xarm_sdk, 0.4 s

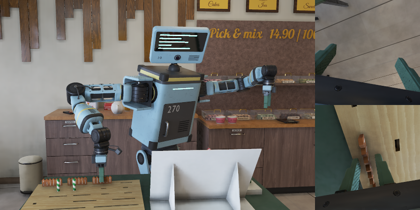R 127 -553 852, 0 0 -100, 83 -55 0, 29. L 415 431 1151, 0 -1 -100, -35 94 0, 110. Base. Camera 1323 -1241 1367, -75 65 -12, 66 76 0
right.set_servo_cartesian([127.2, -552.9, 852.4, 179.7, 0.0, 56.6])
right.set_gripper_position(220)
left.set_servo_cartesian([414.9, 431.4, 1151.0, -179.7, -0.4, -159.4])
left.set_gripper_position(850)
base.move(0.0, 0.0, 0.0)

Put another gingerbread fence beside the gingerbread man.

right.set_gripper_position(58)
left.set_servo_cartesian([415.0, 431.4, 1151.0, -179.7, -0.4, -159.4])
base.move(-0.1, -0.1, 0.0)
